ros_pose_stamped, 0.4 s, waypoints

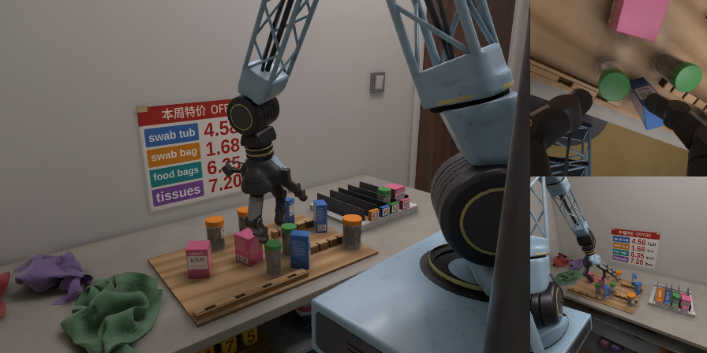R 510 33 137, 7 -18 -98, 38 -90 19, 55, tips 0 -40 176, 30 123 159, 0 38 178, -30 124 157. Camera -156 552 499, 76 -58 -28, -61 -79 -4
pose: {position: {x: 0.5101, y: 0.0335, z: 0.1375}, orientation: {x: 0.976, y: 0.197, z: 0.018, w: 0.094}}
gripper: {position: 0.0545}
thumb: {thumb_x: 0.0000, thumb_y: -0.0398, thumb_z: 0.1760}
index: {index_x: 0.0303, index_y: 0.1227, index_z: 0.1589}
middle: {middle_x: 0.0000, middle_y: 0.0381, middle_z: 0.1784}
ring: {ring_x: -0.0303, ring_y: 0.1242, ring_z: 0.1570}

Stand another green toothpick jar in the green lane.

pose: {position: {x: 0.5097, y: 0.0315, z: 0.0867}, orientation: {x: 0.973, y: 0.212, z: 0.020, w: 0.092}}
gripper: {position: 0.0552}
thumb: {thumb_x: 0.0000, thumb_y: -0.0400, thumb_z: 0.1761}
index: {index_x: 0.0303, index_y: 0.1252, index_z: 0.1564}
middle: {middle_x: 0.0000, middle_y: 0.0389, middle_z: 0.1784}
ring: {ring_x: -0.0303, ring_y: 0.1243, ring_z: 0.1569}
